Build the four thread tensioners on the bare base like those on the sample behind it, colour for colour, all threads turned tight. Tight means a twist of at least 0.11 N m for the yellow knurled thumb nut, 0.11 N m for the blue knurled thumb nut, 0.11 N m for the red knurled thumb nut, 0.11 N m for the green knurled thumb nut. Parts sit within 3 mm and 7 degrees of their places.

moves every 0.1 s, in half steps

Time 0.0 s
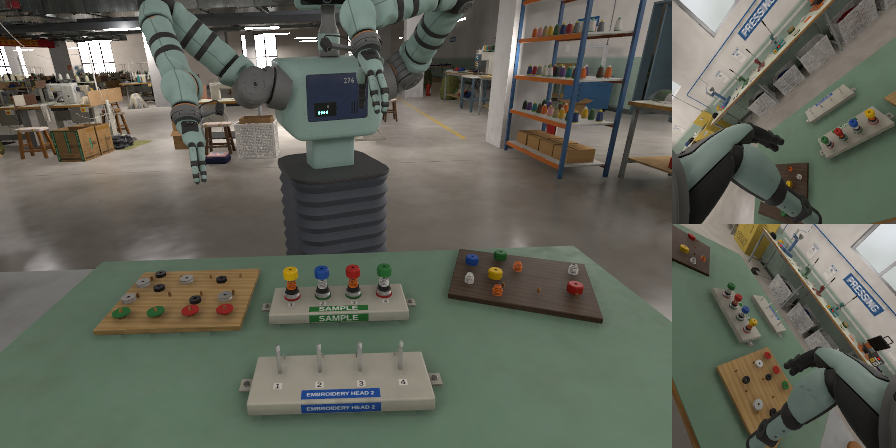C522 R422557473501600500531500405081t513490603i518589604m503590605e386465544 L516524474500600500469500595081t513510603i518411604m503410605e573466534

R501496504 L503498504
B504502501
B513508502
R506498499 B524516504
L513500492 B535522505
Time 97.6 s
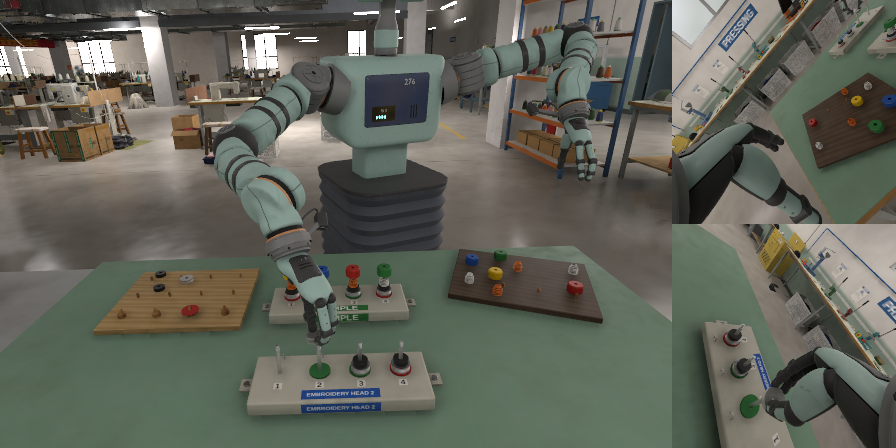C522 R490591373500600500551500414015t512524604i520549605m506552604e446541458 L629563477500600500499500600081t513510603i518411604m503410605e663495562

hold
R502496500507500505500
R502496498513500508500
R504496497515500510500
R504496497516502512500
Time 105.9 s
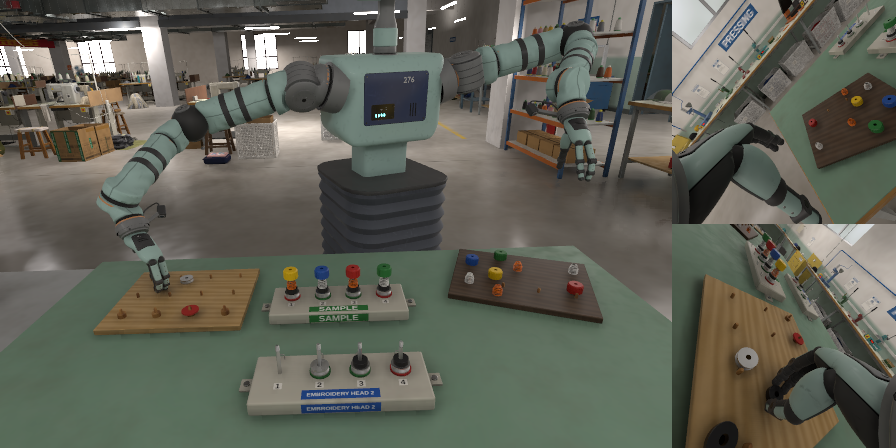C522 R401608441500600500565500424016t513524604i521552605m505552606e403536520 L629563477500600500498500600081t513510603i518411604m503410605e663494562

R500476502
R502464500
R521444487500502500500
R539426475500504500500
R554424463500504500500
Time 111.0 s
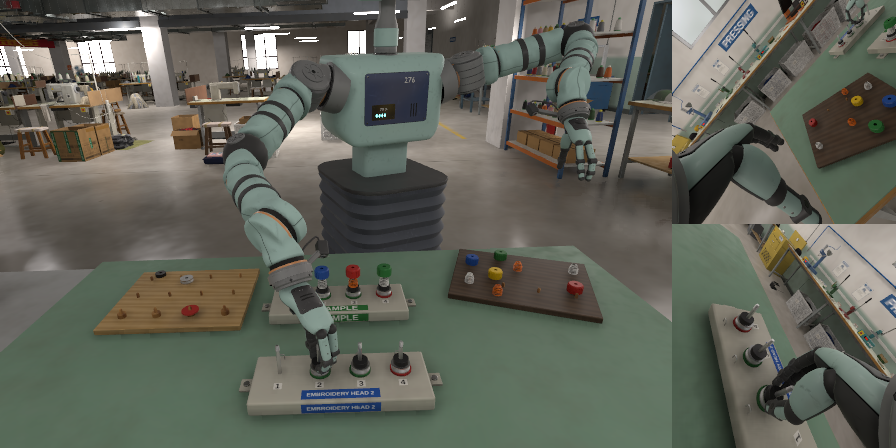C522 R490603373500600500551500414016t512523605i520551605m506552605e451545459 L629563477500600500498500600081t513510603i518411604m503410605e663494562

Rt501510497i499495498m500496498
R500496502t500503499i500498499m500498499
R500492502t500499500i500501500m500501500
R498488502t500499500i500502500m500501500
R498480502t500499500i500502500m500502500
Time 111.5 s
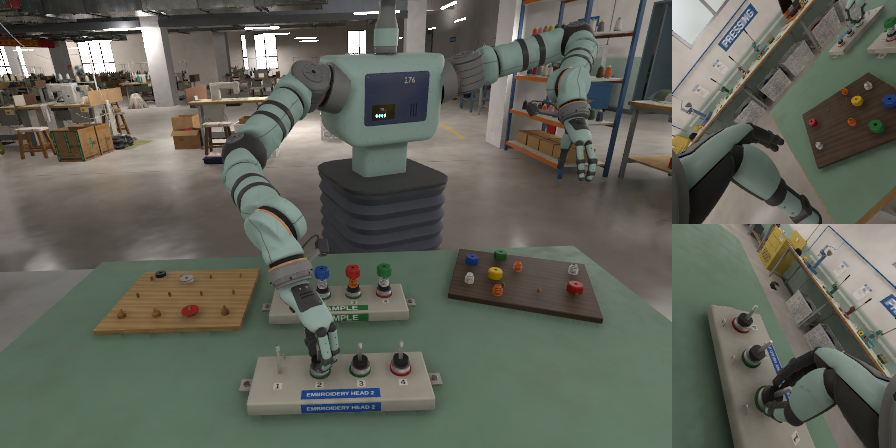C522 R490602372500600500551500414019t512521605i520553605m506553606e450545459 L629563477500600500499500600081t513510603i518411604m503410605e663494562

R501474504t500498500i500503500m500503500
R501468504t500495500i500506500m500507500
R497462504t501490500i500511500m500511500
R481446513t501487500i500515500m500515500
R463434527i500512500
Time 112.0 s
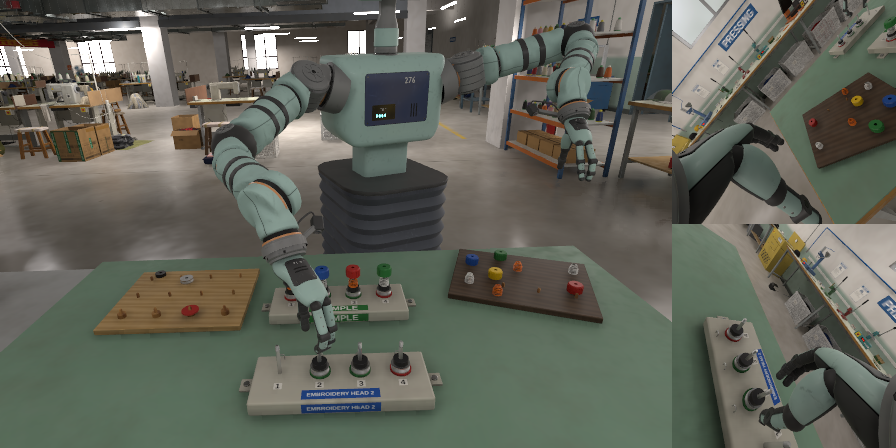C522 R487590374500600500551500414045t513510605i520567605m506568606e445540459 L629563477500600500499500600081t513510603i518411604m503410605e663494562

R437452545
R419478557
R410492564
R410496564
R409498562
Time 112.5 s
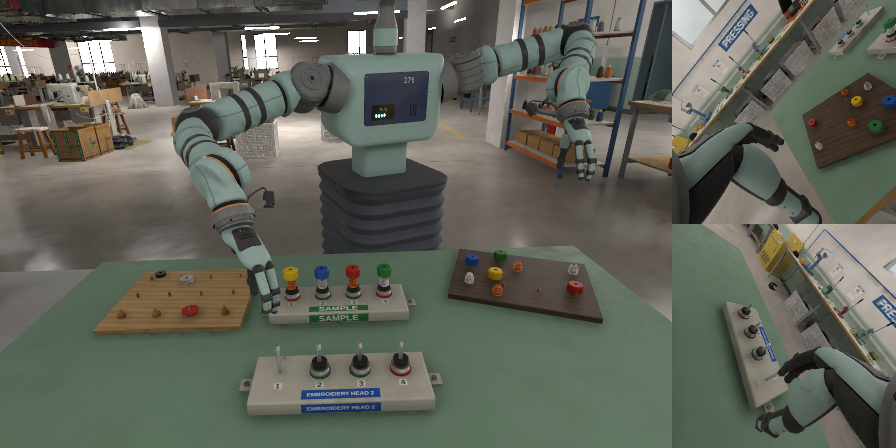C522 R465586390500600499551500414052t513506605i520571605m506571605e424533473 L629563477500600500498500600081t513510603i518411604m503410605e663494562

R411498562e441454560
R412502564
R412508564
R413520562
R417532559
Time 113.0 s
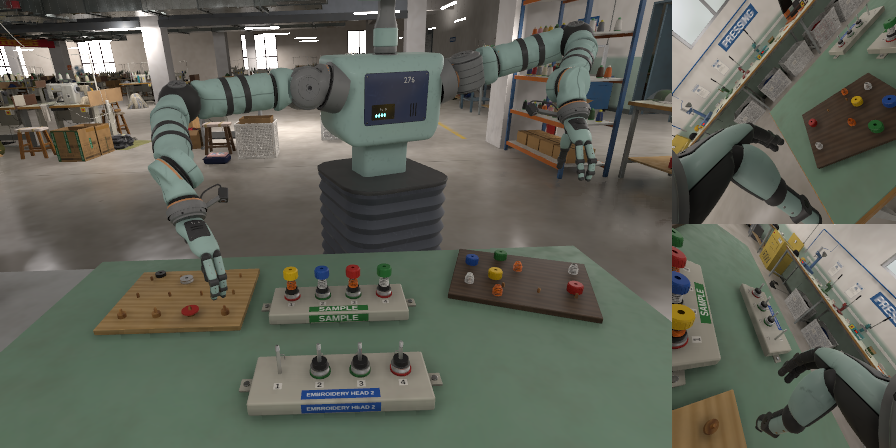C522 R441590406500600499551500414052t513506605i520571605m506571605e410520490 L629563477500600500499500600081t513510603i518411604m503410605e663494562

R422546555
R430556550
R447550539
R463536527
R482518515
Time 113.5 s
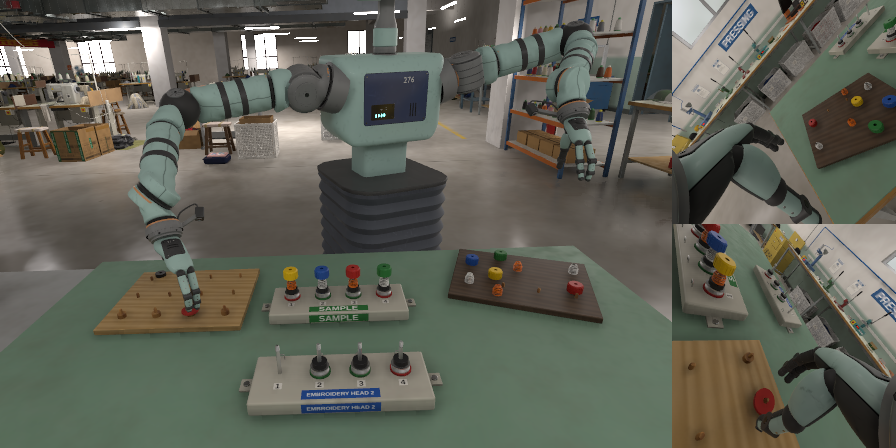C522 R426602417500600500551500414052t513506605i520571605m506571605e406525500 L629563477500600500498500600081t513510603i518411604m503410605e663494562

R495504507
hold
hold
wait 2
R502496502
R502494502
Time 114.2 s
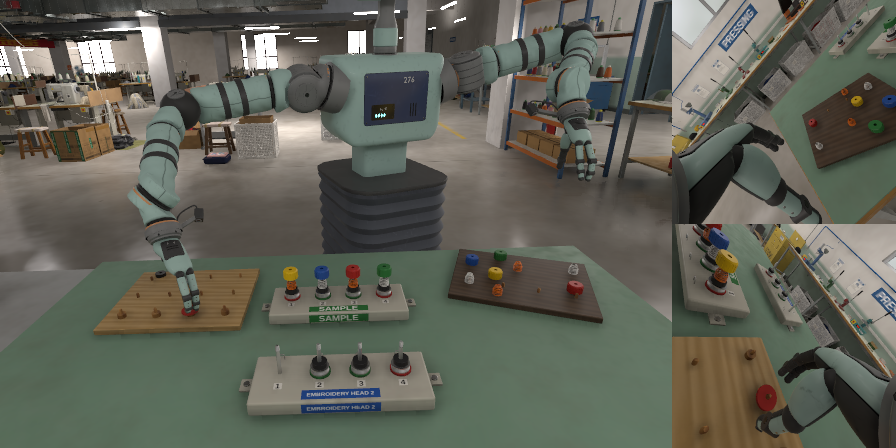C522 R426603417500600500551500414052t513506605i520571605m506571605e406525500 L629563477500600500499500600081t513510603i518411604m503410605e663494562

hold
hold
hold
R502508502t500505500i500495500m500495500
R502518502
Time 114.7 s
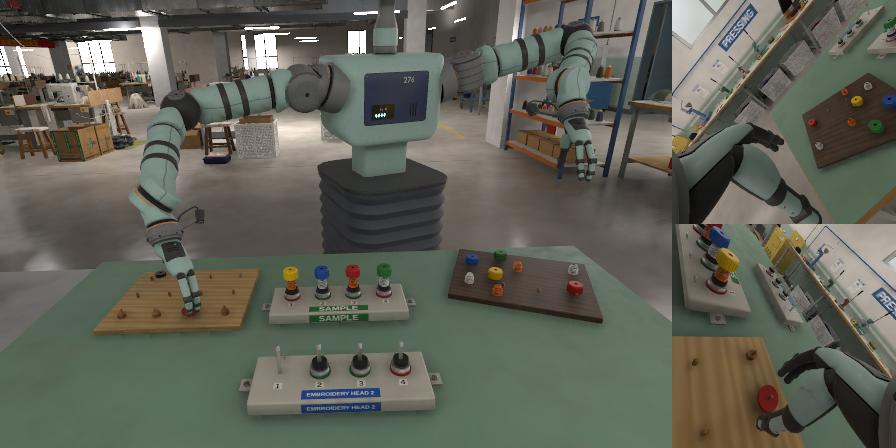C522 R426604417500600500551500414048t513509605i520569605m506569606e406526500 L629563477500600500498500600081t513510603i518411604m503410605e663494562

R502518502i500495500m500495500
R502518502t500504500i500495500m500494500
R500510502t500504500i500495500m500494500
R500502502t500504500i500495500m500494500
Rt500504500i500495500m500494500
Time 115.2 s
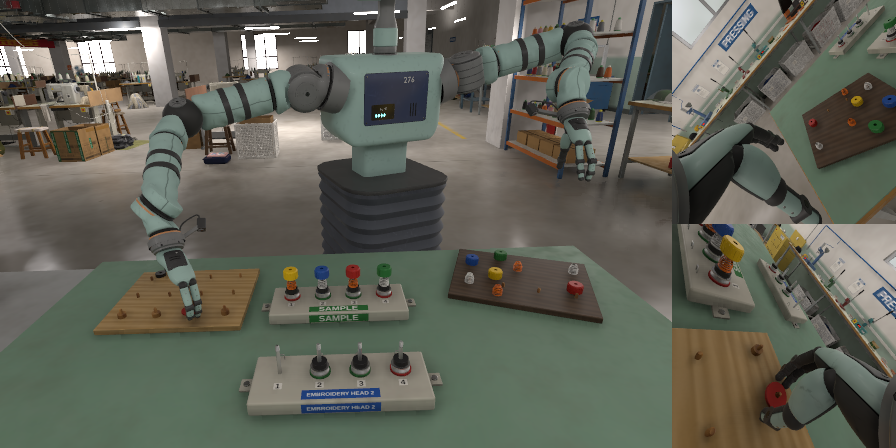C522 R426608417500600500551500414034t513514605i520561605m506560606e407530500 L629563477500600500499500600081t513510603i518411604m503410605e663494562

Rt500505500i500495500m500494500
Rt500505500i500495500m500494500
Rt499500500i500495500m500499500
Ri500495500
Rt500505499i500499500m499496499
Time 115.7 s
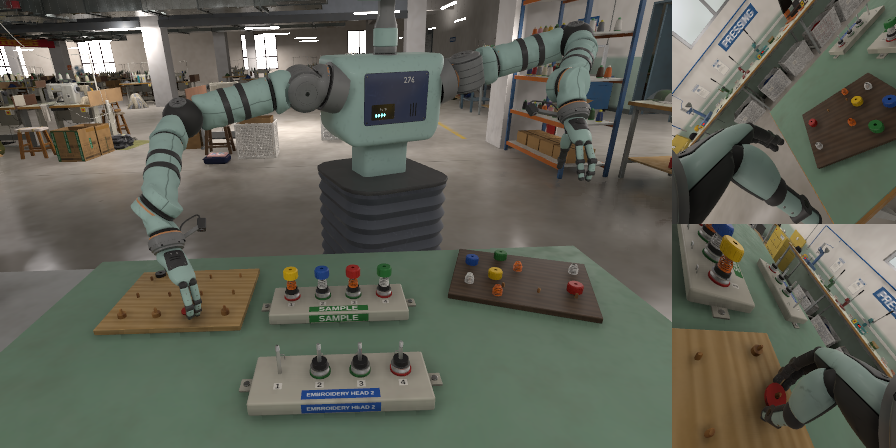C522 R426608417500600500551500414028t513516605i520556606m506557606e407530500 L629563477500600500498500600081t513510603i518411604m503410605e663494562

Rt501511498i499498499m499494498
Rt501512498i499497499m500494498
Rm500494498
Rt501510498
R500494502
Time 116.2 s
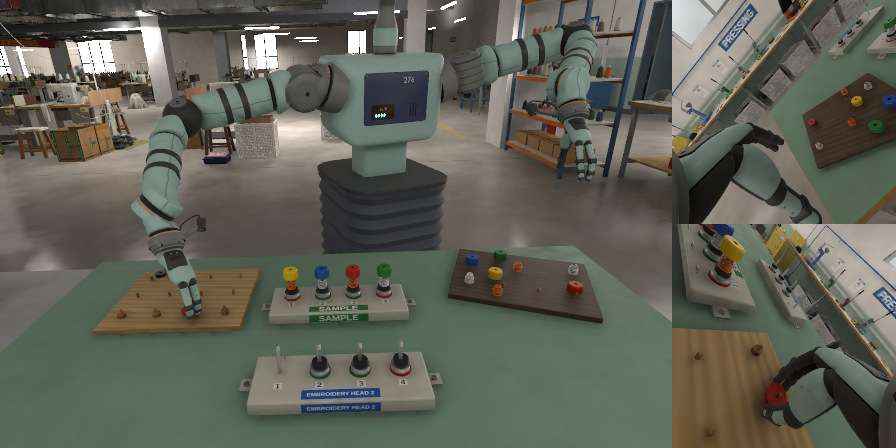C522 R426608417500600500551500414026t513518605i520556605m505556606e407530500 L629563477500600500498500600081t513510603i518411604m503410605e663494562

R500490502
R500482502
R501472504
R509456495
R527434478
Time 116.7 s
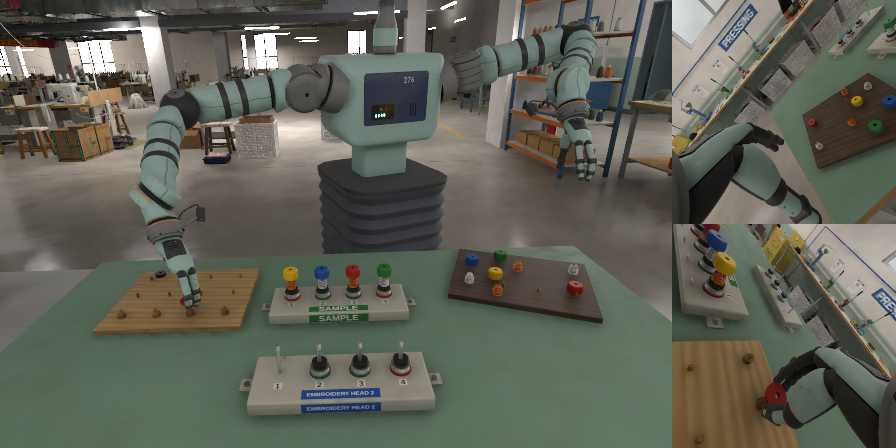C522 R427602416500600500551500414026t513518605i520556606m505556606e406525499 L629563477500600500498500600081t513510603i518411604m503410605e663494562

R545424462
R558430450
R565446443
R571464438
R574480436
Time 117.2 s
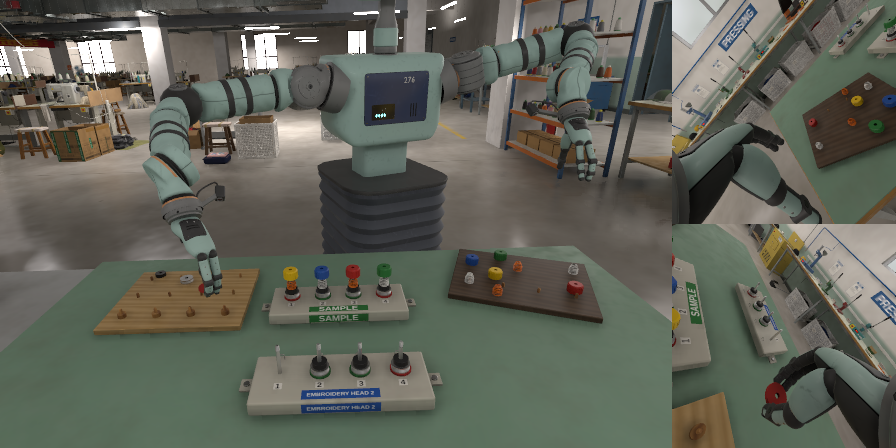C522 R445586400500600500551500414026t513518605i520556606m505556606e411522488 L629563477500600500499500600081t513510603i518411604m503410605e663494562

R578490433
R578496433t500511498i499495499m500493498
R578498433t500512497i499494498m500492497
R578502435t500513497
R576512435
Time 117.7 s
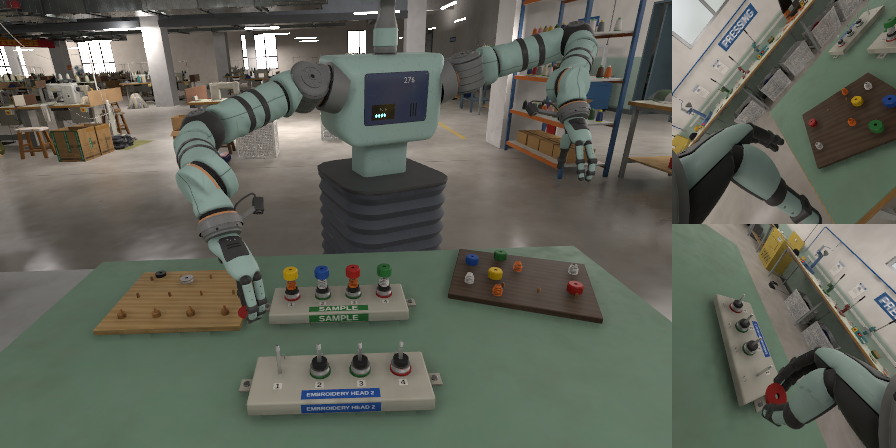C522 R466587381500600501551501414025t513518604i520555605m506556606e427534470 L629563477500600500498500600081t513510603i518411604m503410605e663494562

R565520445
R547524461
R527518478
hold
R500498502t500509498i500497499m499494498
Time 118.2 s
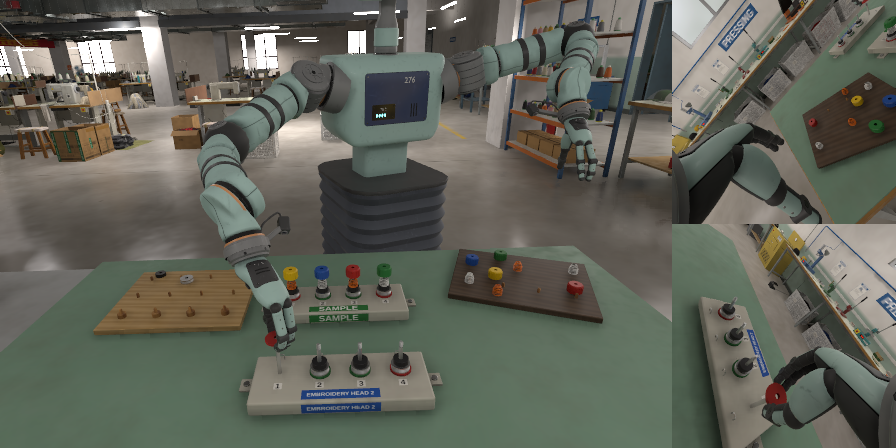C522 R475592373500600500551500414025t513518604i520555605m506556606e441539461 L629563477500600500499500600081t513510603i518411604m503410605e663494562

hold
hold
R500498502
hold
R498498502
hold
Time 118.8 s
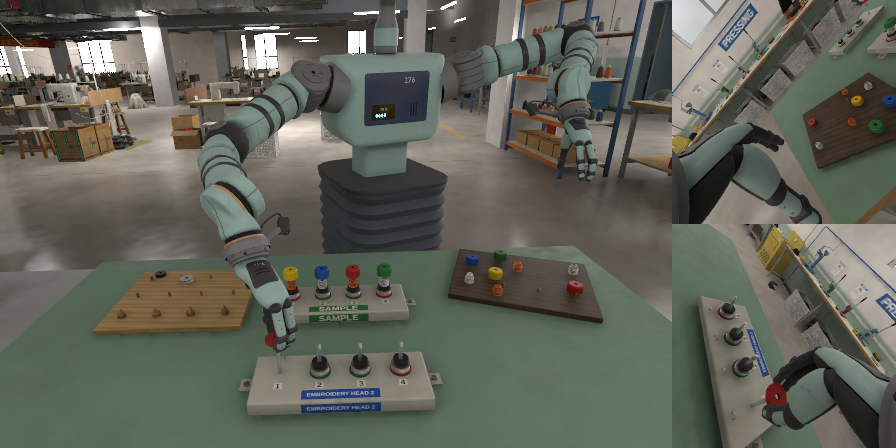C522 R475592373500600500551500414026t513518604i520555605m505556606e441539461 L629563477500600500498500600081t513510603i518411604m503410605e663494562

hold
hold
R500502502
R502508502
R502508502
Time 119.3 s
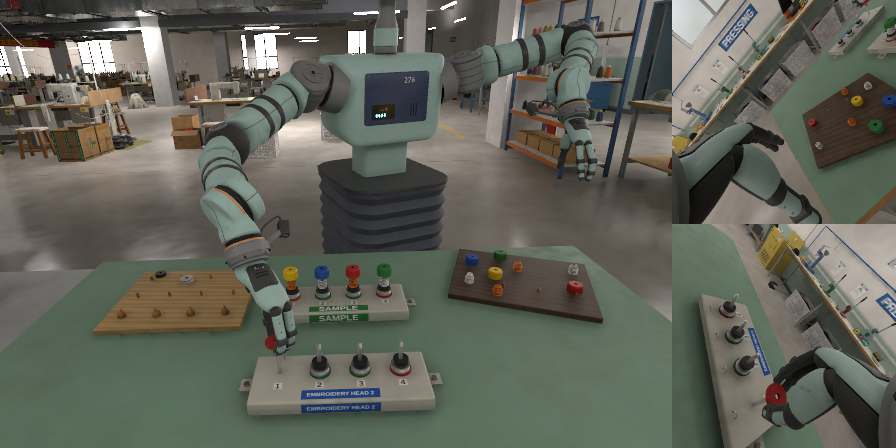C522 R475594373500600500551500414026t513518604i520555605m505556606e442540461 L629563477500600500498500600081t513510603i518411604m503410605e663494562

R502506502
R500506502
R500506502
R500512502
R500522502
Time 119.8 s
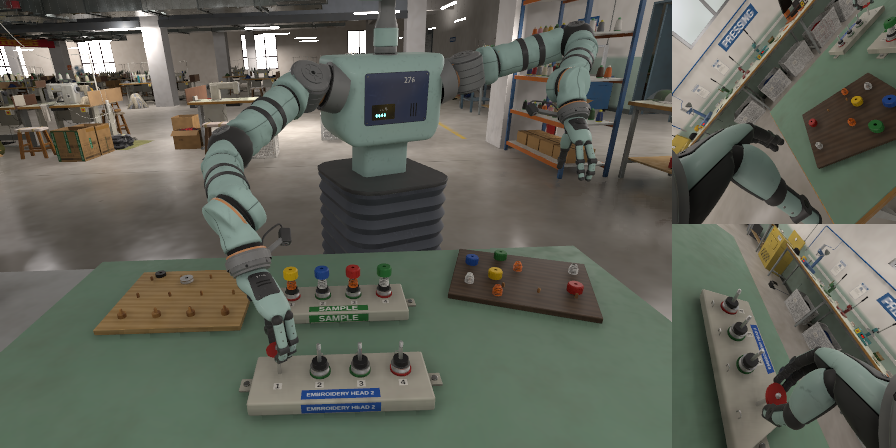C522 R475597372500600500551500414026t513518604i520555605m505556606e443541461 L629563477500600500499500600081t513510603i518411604m503410605e663494562

R501530504
R499534504
R498528502
R500522502
R500510502
